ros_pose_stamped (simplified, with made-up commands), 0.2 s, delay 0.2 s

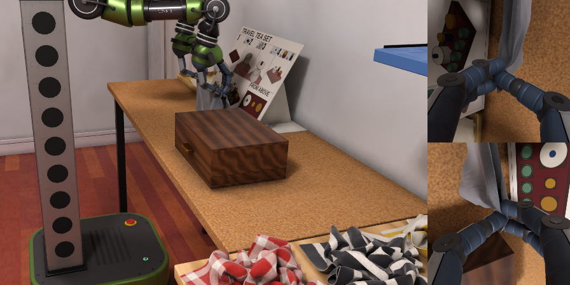R 342 -313 909, 39 7 -92, 92 -1 39, 0, tips 0 -1 143, 12 9 147, -12 13 144. L 341 -138 912, 39 -6 -92, -92 -2 -39, 0, tips 0 4 140, 12 -2 147, -12 -9 142. Base. Camera -164 -1586 1263, 34 87 -35, 94 -35 3
right_pose: {position: {x: 0.3416, y: -0.3127, z: 0.9088}, orientation: {x: 0.690, y: 0.695, z: 0.165, w: 0.115}}
right_gripper: {position: 0.0000}
right_thumb: {thumb_x: 0.0000, thumb_y: -0.0008, thumb_z: 0.1434}
right_index: {index_x: 0.0115, index_y: 0.0094, index_z: 0.1474}
right_middle: {middle_x: -0.0115, middle_y: 0.0134, middle_z: 0.1444}
left_pose: {position: {x: 0.3409, y: -0.1380, z: 0.9117}, orientation: {x: -0.694, y: 0.690, z: -0.165, w: 0.117}}
left_gripper: {position: 0.0000}
left_thumb: {thumb_x: 0.0000, thumb_y: 0.0035, thumb_z: 0.1405}
left_index: {index_x: 0.0115, index_y: -0.0016, index_z: 0.1473}
left_middle: {middle_x: -0.0115, middle_y: -0.0094, middle_z: 0.1421}
base: {forward: 0.0000, left: 0.0000, turn_left: 0.000}

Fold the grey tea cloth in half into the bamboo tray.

right_pose: {position: {x: 0.3529, y: -0.3010, z: 0.9257}, orientation: {x: 0.687, y: 0.692, z: 0.182, w: 0.130}}
right_thumb: {thumb_x: 0.0000, thumb_y: 0.0222, thumb_z: 0.1276}
right_index: {index_x: 0.0115, index_y: -0.0165, index_z: 0.1342}
right_middle: {middle_x: -0.0115, middle_y: -0.0015, middle_z: 0.1376}
left_pose: {position: {x: 0.3518, y: -0.1259, z: 0.9284}, orientation: {x: -0.691, y: 0.687, z: -0.179, w: 0.134}}
left_thumb: {thumb_x: 0.0000, thumb_y: -0.0123, thumb_z: 0.1312}
left_index: {index_x: 0.0115, index_y: 0.0216, index_z: 0.1339}
left_middle: {middle_x: -0.0115, middle_y: -0.0038, middle_z: 0.1398}
